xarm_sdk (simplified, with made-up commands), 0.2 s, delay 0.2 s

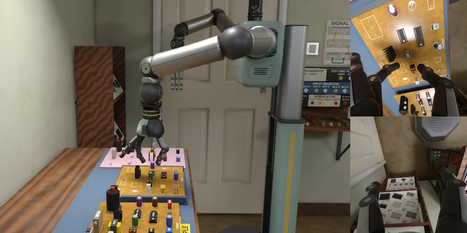R 390 -395 1023, 0 0 -100, 0 100 0, 126, tips 0 -75 145, 23 74 147, 0 74 147, -23 74 147. L 484 454 860, 1 -1 -100, -93 37 -1, 39, tips 0 29 145, 23 -100 132, 0 -28 146, -23 -99 132. Base. Camera 410 1600 1237, -1 -98 -19, -100 0 1
right.set_servo_cartesian([389.9, -394.5, 1023.2, 180.0, -0.1, 180.0])
right.set_gripper_position(850)
right.move_thumb(0.0, -75.3, 145.1)
right.move_index(23.0, 73.6, 146.7)
right.move_middle(0.0, 73.6, 146.7)
right.move_ring(-23.0, 73.6, 146.7)
left.set_servo_cartesian([484.3, 453.9, 860.1, -179.2, -0.1, -111.8])
left.set_gripper_position(261)
left.move_thumb(0.0, 28.9, 144.7)
left.move_index(23.0, -99.6, 131.8)
left.move_middle(0.0, -27.5, 146.3)
left.move_ring(-23.0, -98.9, 132.3)
base.move(0.0, 0.0, 0.0)

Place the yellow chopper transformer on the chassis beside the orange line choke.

right.set_servo_cartesian([390.3, -394.8, 1023.0, 179.9, -0.1, 180.0])
left.set_servo_cartesian([485.4, 371.4, 862.6, -179.9, -0.1, -151.5])
left.set_gripper_position(268)
left.move_thumb(0.0, 29.0, 144.6)
left.move_index(23.0, -102.6, 129.3)
left.move_middle(0.0, -27.4, 146.2)
left.move_ring(-23.0, -101.8, 129.9)
